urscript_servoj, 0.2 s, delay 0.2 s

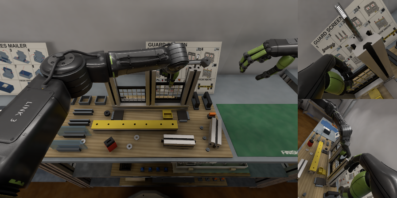R joints 65 72 -43 85 128 -81 -56, 465 -341 344, 12 32 -94, 32 88 34, 46, tips 15 16 124, 23 77 125, 6 77 125, -10 40 66, -21 39 59. L joints 91 -2 -94 71 56 -76 75, 570 -101 203, -1 2 -100, -100 4 1, 3, tips 16 -36 124, 24 -55 125, 6 -54 125, -10 -43 56, -22 -42 51. Torso joints 459. Base. Head 0 49. Camera 103 -4 625, 66 0 -75, 0 -100 0
servoj([1.1414, 1.2572, -0.7463, 1.4875, 2.2383, -1.4138, -0.9699]) # right
rq_move(133) # right
set_thumb([0.015, 0.016, 0.124]) # right
set_index([0.023, 0.077, 0.125]) # right
set_middle([0.006, 0.077, 0.125]) # right
set_ring([-0.010, 0.040, 0.066]) # right
set_little([-0.021, 0.039, 0.059]) # right
servoj([1.5800, -0.0296, -1.6412, 1.2317, 0.9828, -1.3261, 1.3143]) # left
rq_move(246) # left
set_thumb([0.016, -0.036, 0.124]) # left
set_index([0.024, -0.055, 0.125]) # left
set_middle([0.006, -0.054, 0.125]) # left
set_ring([-0.010, -0.043, 0.056]) # left
set_little([-0.022, -0.042, 0.051]) # left
set_torso([0.459])
set_base([0.000, 0.000, 0.0000])
set_head([-0.0004, 0.8493])

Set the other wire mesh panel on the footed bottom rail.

servoj([1.1383, 1.2583, -0.7467, 1.4888, 2.2392, -1.4111, -0.9724]) # right
rq_move(132) # right
set_index([0.023, 0.076, 0.125]) # right
set_middle([0.006, 0.078, 0.125]) # right
servoj([1.4924, -0.0265, -1.6077, 1.2250, 0.8901, -1.3253, 1.3090]) # left
rq_move(255) # left
set_thumb([0.016, -0.048, 0.120]) # left
set_index([0.023, -0.049, 0.123]) # left
set_middle([0.006, -0.048, 0.121]) # left
set_little([-0.021, -0.042, 0.051]) # left
set_torso([0.460])
